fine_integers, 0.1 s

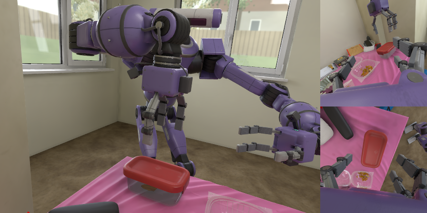R 644 -290 173, -3 -1 -100, -71 71 2, 118. L 721 -42 149, 0 -100 0, -100 0 -8, 112. Camera 1087 -468 356, -91 35 -23, 34 94 8
64388,-29003,17335,11896,-28727,-121,11763,72097,-4181,14899,11707,-12666,12675,11199

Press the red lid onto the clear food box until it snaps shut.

done
